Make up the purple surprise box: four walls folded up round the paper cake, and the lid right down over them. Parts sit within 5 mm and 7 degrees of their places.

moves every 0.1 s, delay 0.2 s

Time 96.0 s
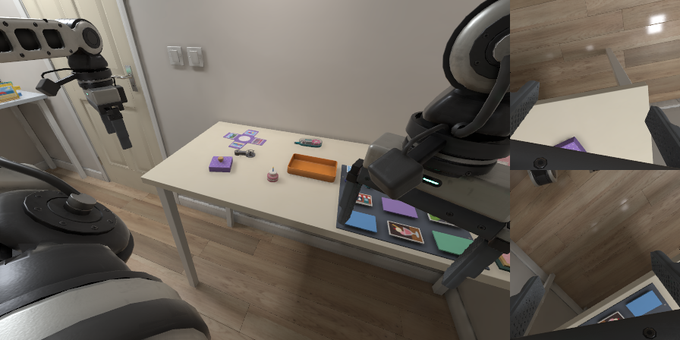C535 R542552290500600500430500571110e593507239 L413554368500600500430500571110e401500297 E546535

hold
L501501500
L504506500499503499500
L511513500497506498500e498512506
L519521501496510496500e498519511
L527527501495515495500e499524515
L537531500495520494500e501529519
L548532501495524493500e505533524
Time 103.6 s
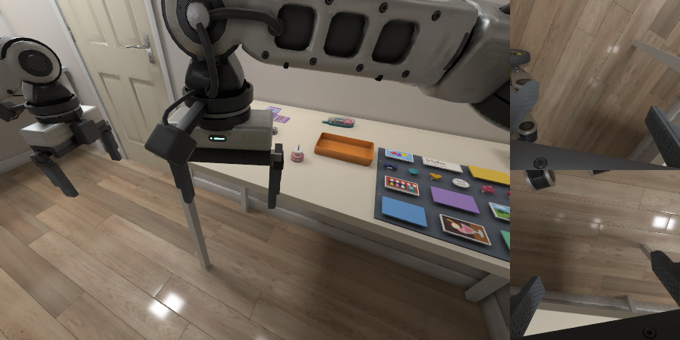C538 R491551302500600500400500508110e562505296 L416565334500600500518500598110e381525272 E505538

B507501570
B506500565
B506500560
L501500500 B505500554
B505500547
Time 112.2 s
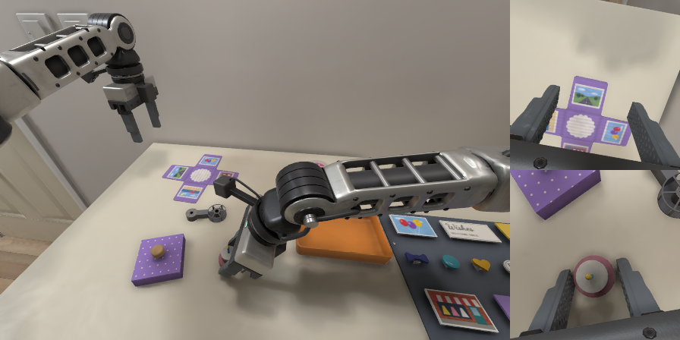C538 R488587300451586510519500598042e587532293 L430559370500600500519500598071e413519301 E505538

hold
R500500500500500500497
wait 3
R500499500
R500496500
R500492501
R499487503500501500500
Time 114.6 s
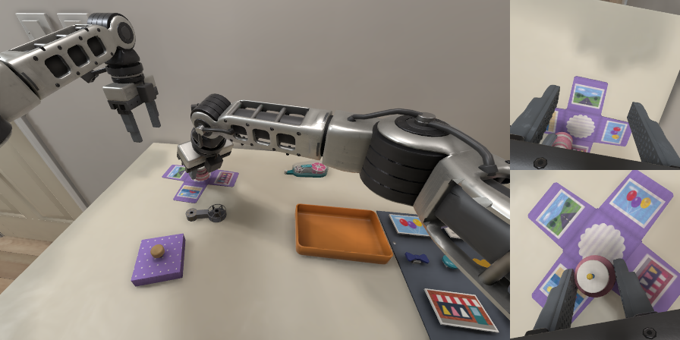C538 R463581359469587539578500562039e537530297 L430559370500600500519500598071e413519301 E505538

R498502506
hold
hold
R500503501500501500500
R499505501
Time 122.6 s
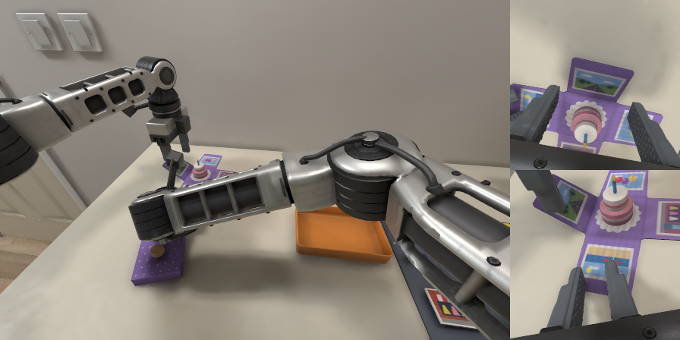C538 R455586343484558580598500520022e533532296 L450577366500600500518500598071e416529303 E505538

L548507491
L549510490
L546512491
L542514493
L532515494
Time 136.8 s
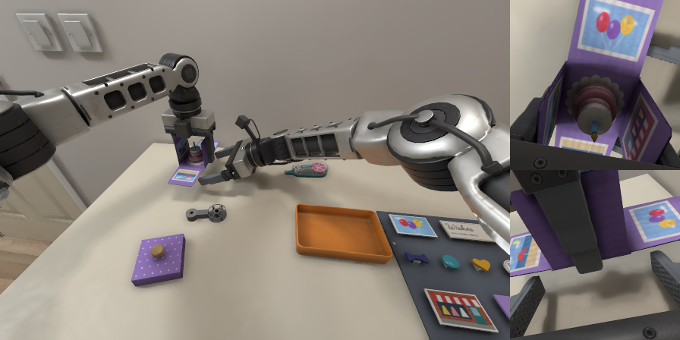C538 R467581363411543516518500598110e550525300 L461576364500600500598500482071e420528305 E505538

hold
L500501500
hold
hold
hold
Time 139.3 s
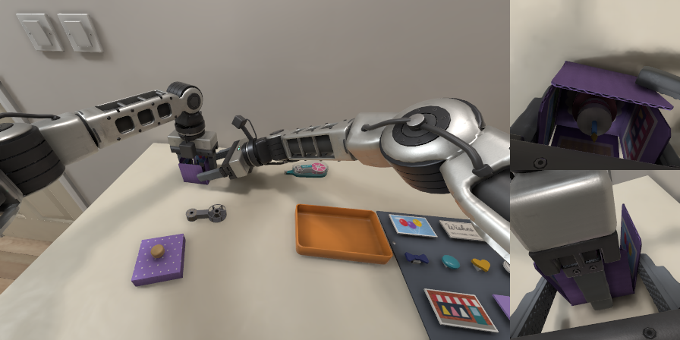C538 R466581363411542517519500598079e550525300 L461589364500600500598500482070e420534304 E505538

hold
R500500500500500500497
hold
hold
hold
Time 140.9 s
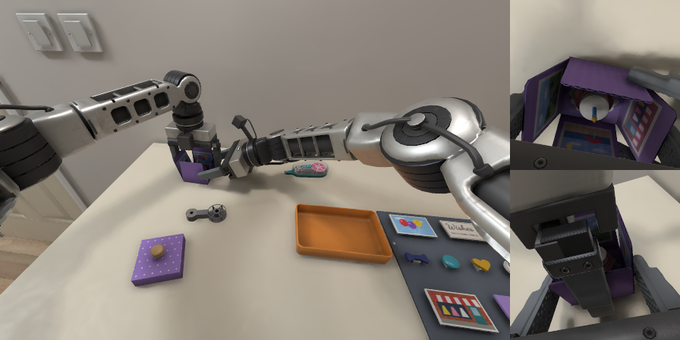C538 R466581363411542517519500598072e550525300 L461581364500600500598500482104e420530304 E505538

hold
hold
hold
L500500500500500500490
L500500500500500500490
L500500500500500500490
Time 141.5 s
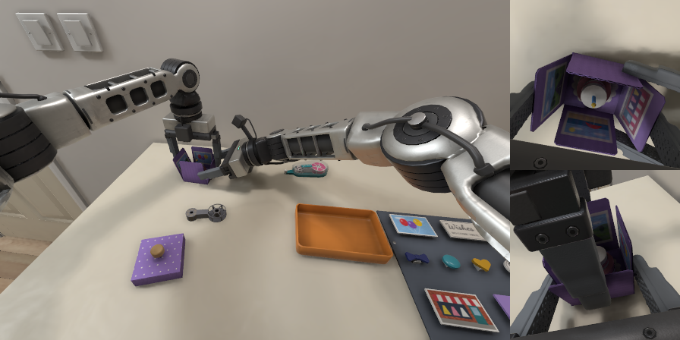C538 R466581363411542517519500598072e550525300 L461578364500600500598500482104e420528305 E505538

L500500500500500500490
L500500500500500500490
L500500500500500500490
L500500500500500500490
L500500500500500500490
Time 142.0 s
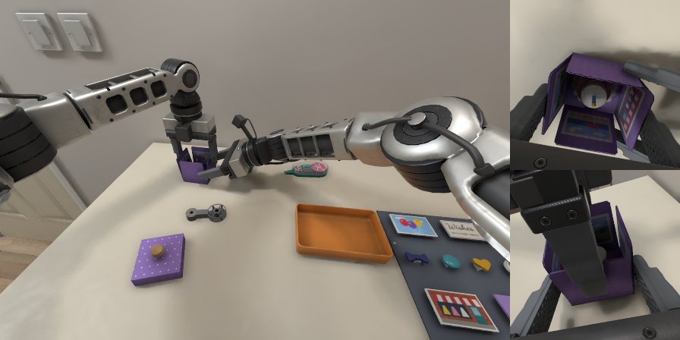C538 R466581363411542517519500598072e550525300 L461578364500600500598500482076e420528305 E505538

L500500500500500500490
L500500500500500500490
L500500500500500500490
L500500500500500500496
hold
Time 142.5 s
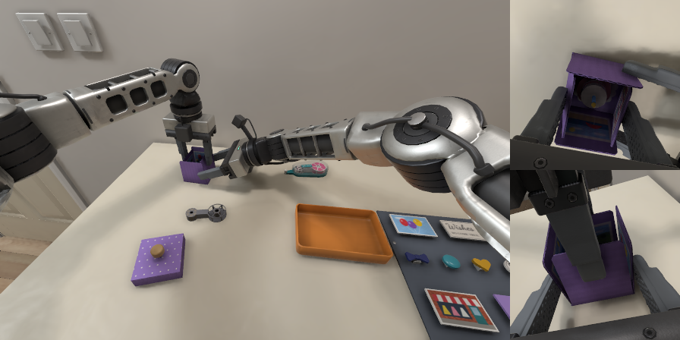C538 R466581363411542517519500598072e550525300 L461578364500600500598500482055e420528305 E505538

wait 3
R500500500500500500496
hold
R500500500500500500496
hold
R500500500500500500496
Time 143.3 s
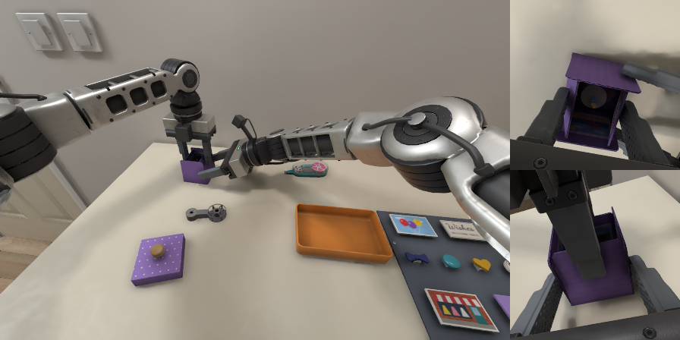C538 R466581363411542517519500598068e550525300 L461578364500600500598500482052e420528305 E505538

hold
L500500500500500500524
hold
hold
hold
L500497500
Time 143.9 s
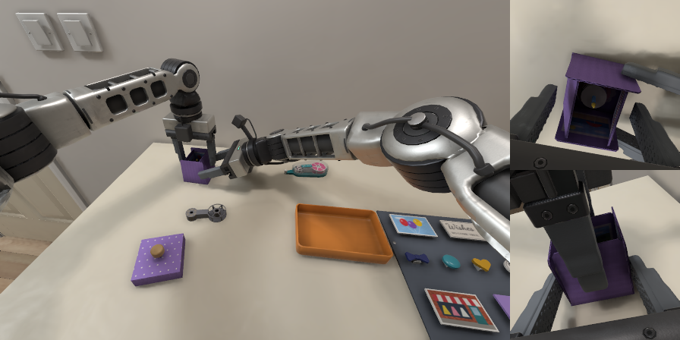C538 R466581363411542517519500598068e550525300 L461578364500600500598500482076e420528305 E505538

L500490500
L500482496
L499476489500498500500
L497478474500494500500
L496487457500491500500
L494495443500488500500e458500478
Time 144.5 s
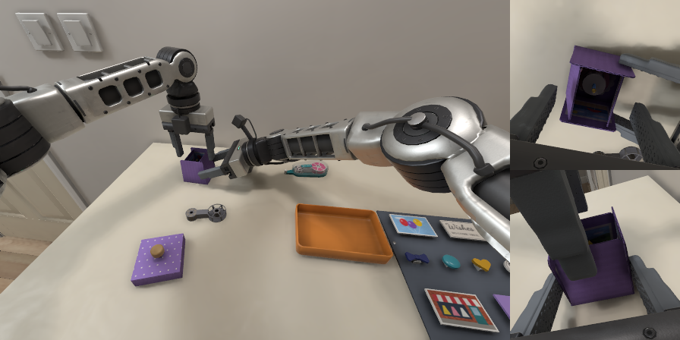C538 R466581363411542517518500598068e550525300 L461570360500600500599500484076e416525303 E505538

L494500435499486500500e460500476
L494502433499486500460e462503474
L494505434499487500500e468505475
L494508438499489500500e474503477
L495511442499491500500e477504478
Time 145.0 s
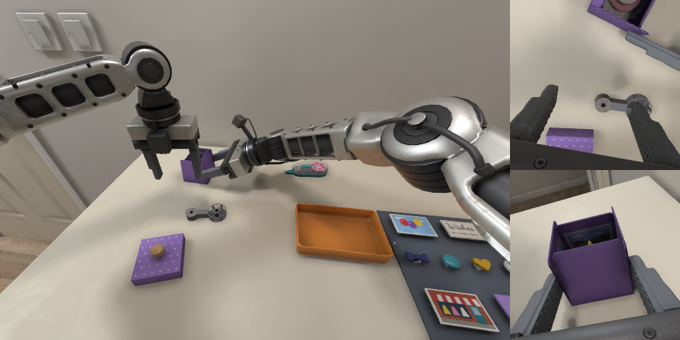C538 R466581363411542517518500598068e550525300 L458568329500600501600500507044e396526290 E505538

L496510453499493500500e482504482
L497509466499496500500e488502487
L499506481499498500500
L500502492
hold
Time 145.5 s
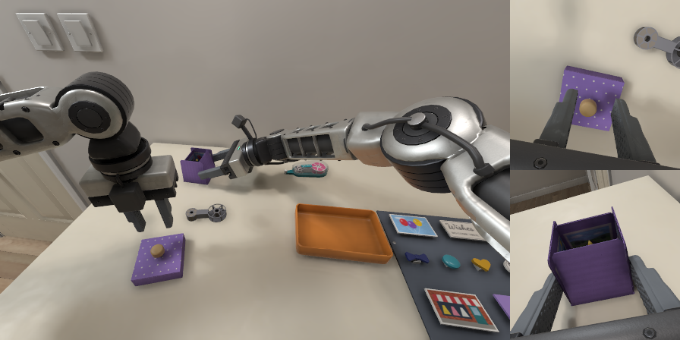C538 R466581363411542517518500598068e550525300 L456572304500600501598500520036e388527282 E505538

L500500500
hold
L500503498
L501508495
L501514493
L501520493
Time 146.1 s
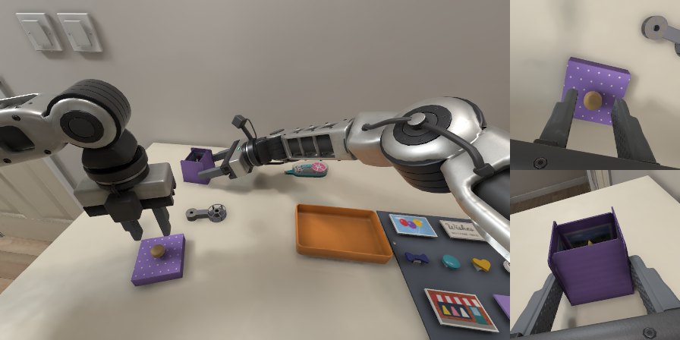C538 R466581363411542517519500598068e550525300 L456573303500600500598500520036e388528281 E505538

L501521493
L501515496
L501508498500500500496
hold
L500501500
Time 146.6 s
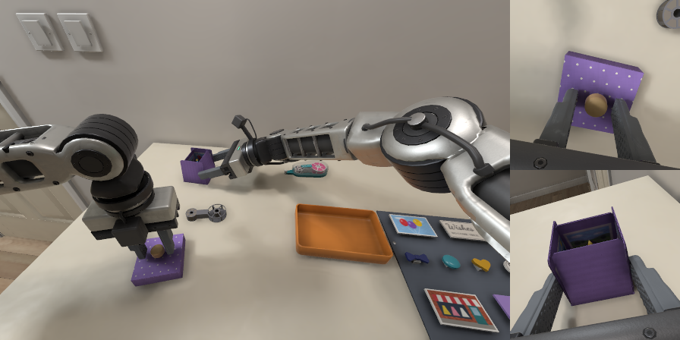C538 R466581363411542517519500598068e550525300 L456582300500600500598500520036e387531281 E505538

L500500500500500500496
hold
L500500500500500500496
hold
L500500500500500500496
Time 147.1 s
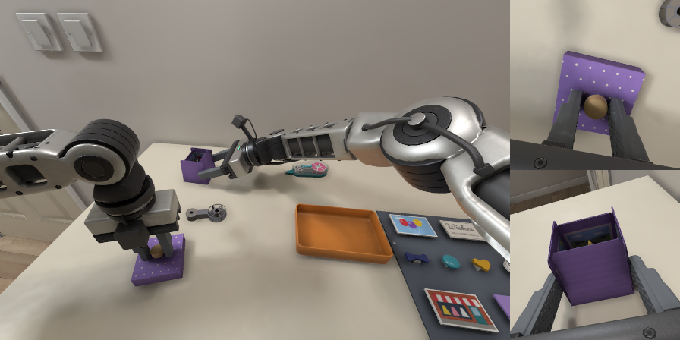C538 R466581363411542517519500598068e550525300 L456583300500600500598500520024e387531281 E505538

hold
L500500500500500500496
hold
L500500500500500500496
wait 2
L500497501
L500492502
L500484505500501500500
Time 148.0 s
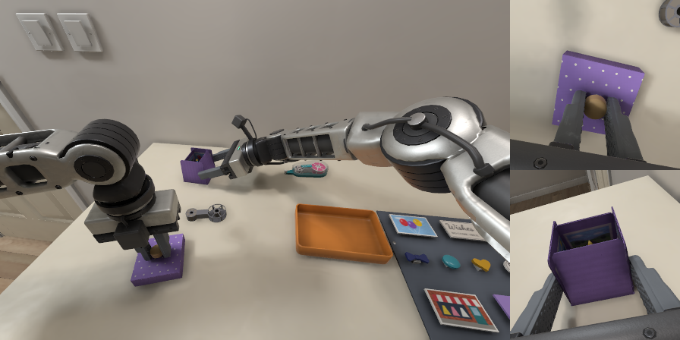C538 R466581363411542517519500598068e550525300 L456583300500600500598500520021e387531281 E505538

L501475510
L502472521500503500500
L503474535500507500500
L504477548500511500500
L504479558500513500500e522490521
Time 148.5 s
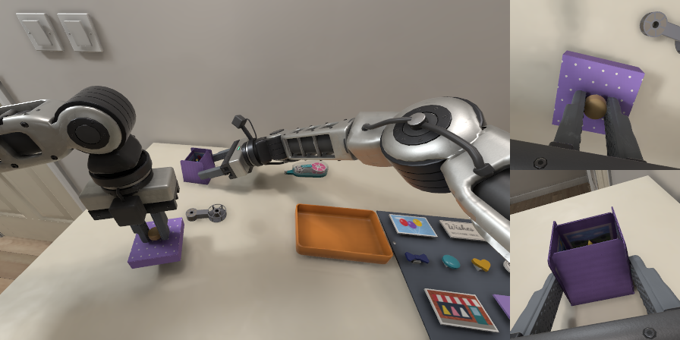C538 R466581363411542517519500598068e550525300 L457572307500600500599500516021e390527285 E505538

L504481562500513500500e525490522
L504484562501513500500e530490523
L505489559501512500500
L504495555501509500500
L503500550501507500500
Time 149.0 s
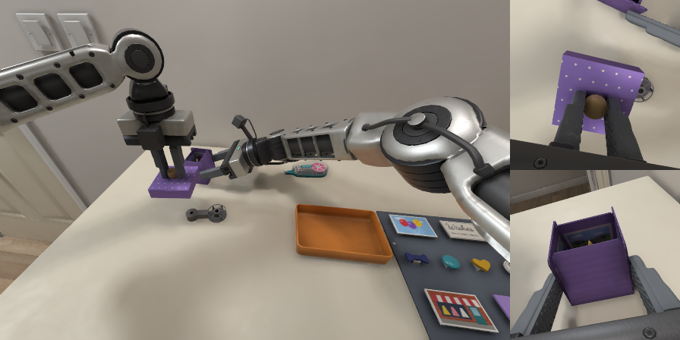C538 R466580363411542517519500598068e550525300 L459561338500600499600500493021e405522297 E505538

L503504546502505500500
L503505538502504501500
L502504527501502501500
L500503516501501500500
hold
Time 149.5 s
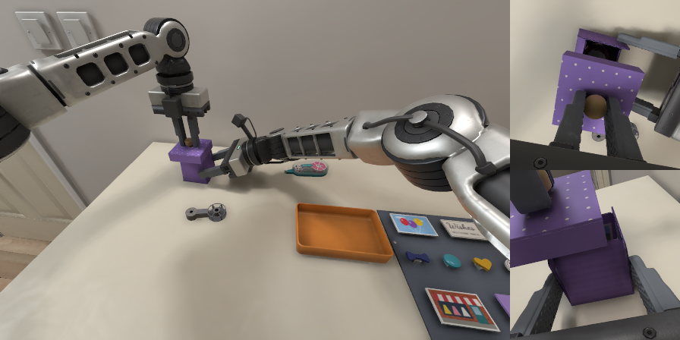C538 R466580363411542517519500598068e550525300 L461561361500600499598500482021e421521304 E505538

L500501501
hold
hold
L500503499
L500507499500499500500
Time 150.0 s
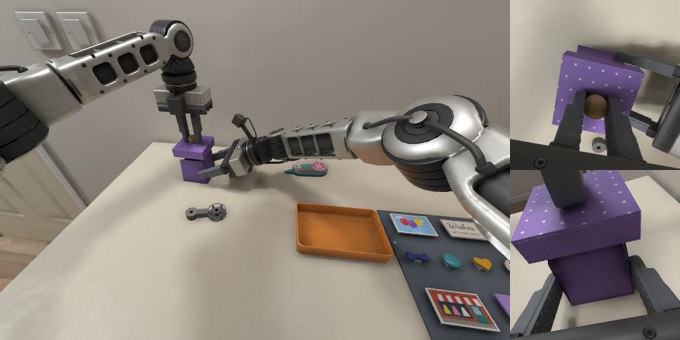C538 R466580363411542517519500598068e550525300 L461562364500600500598500482021e422521305 E505538

L500511500
L500514500
L500512500
L500508500
hold
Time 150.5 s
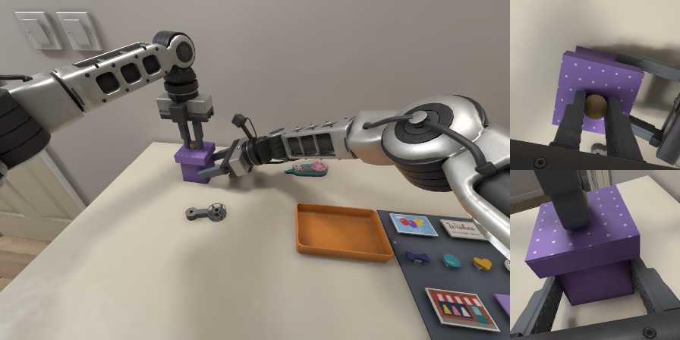C538 R466580363411542517519500598068e550525300 L461567364500600500599500483021e421524305 E505538

R500500500500500500520
L500500500
hold
hold
hold
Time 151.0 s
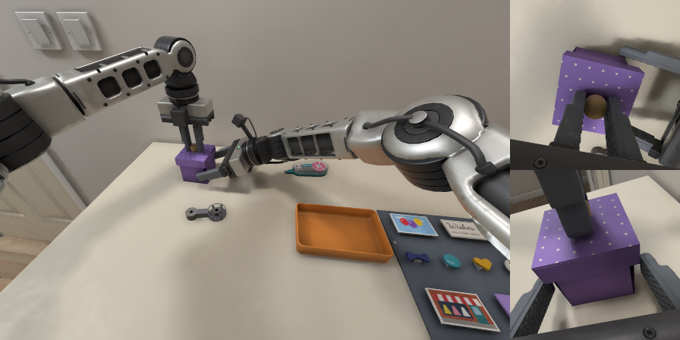C538 R466580363411542517519500598088e550525300 L461568364500600500599500483021e421524305 E505538

L500502500e500497500
L500504500
R500500501 L499504500
L500503500
L500502500
hold
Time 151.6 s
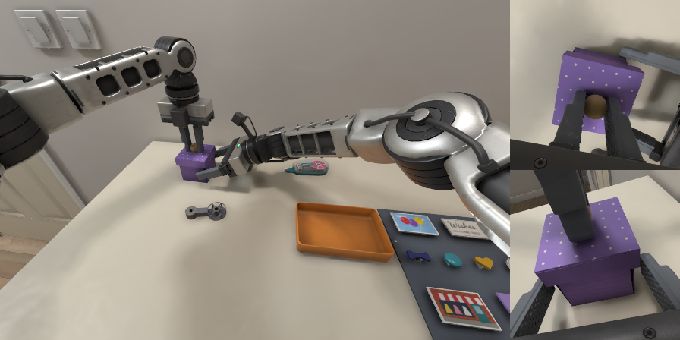C538 R466579363411542517519500598088e550524300 L461568364500600500599500483021e420523304 E505538

hold
L500499500
hold
hold
hold
L500500500500499500524
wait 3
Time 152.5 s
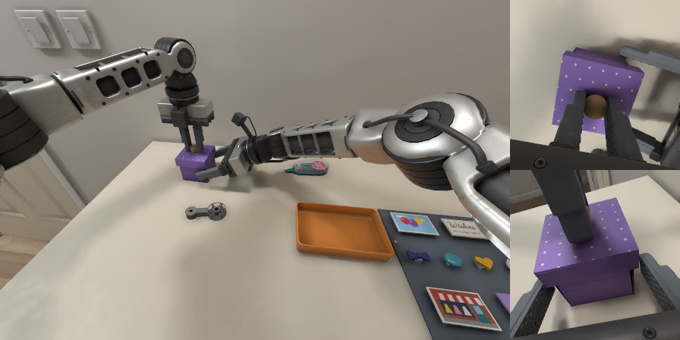C538 R466579363411542517519500598088e550524300 L461568363500600500599500484043e420523304 E505538

R503499499 L500498500
R507498498 L500493500
R515495498 L501485501
R523492496 L501478502500501500500
R529487495 L501472504
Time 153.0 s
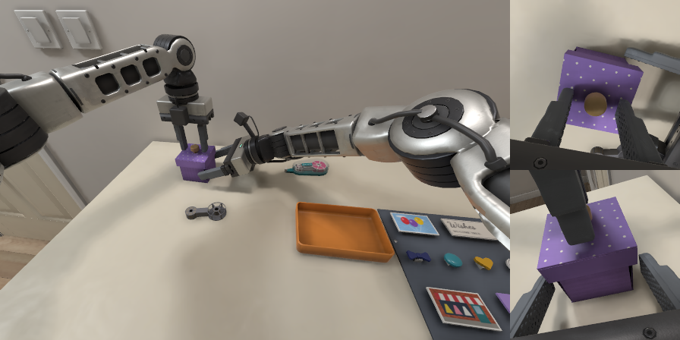C538 R469579362411542517519500598088e554522300 L461565364500600500599500484045e421522304 E505538

R531484493 L501469507
R528485494 L501473508500501500500
R521489496 L501480506
R512493498500499500500 L500489504
L500496502
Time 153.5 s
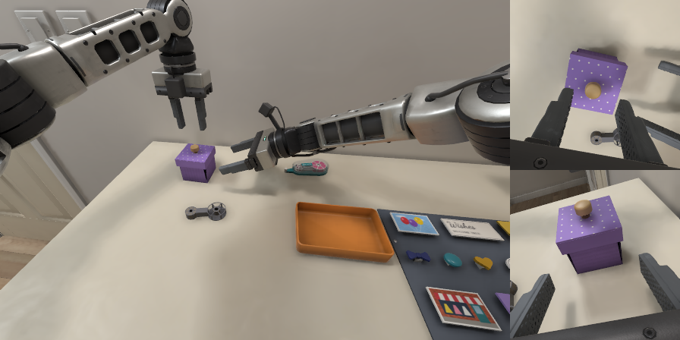C538 R483572360411542517519500598088e567513298 L461551367500600500598500482045e427515306 E505538

hold
hold
hold
hold
hold
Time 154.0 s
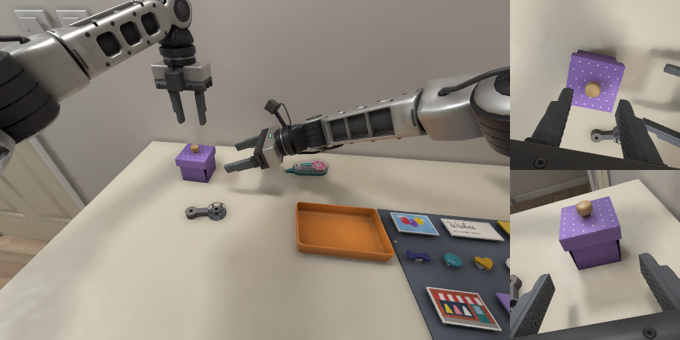C538 R485571360411542516518500598088e568512297 L461550367500600500598500482045e428514306 E505538

hold
hold
hold
hold
hold
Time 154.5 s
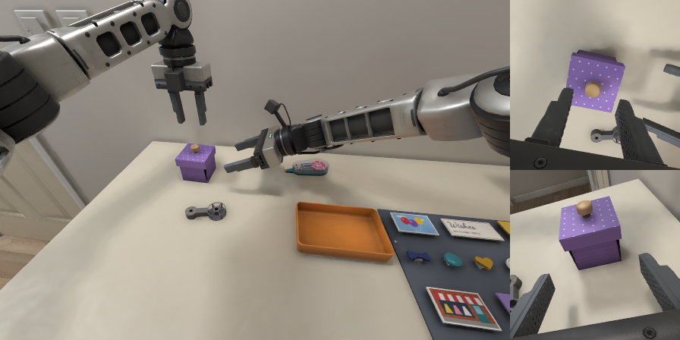C538 R484571360411542516518500598088e568512297 L461550367500600500598500482045e428514306 E505538

done
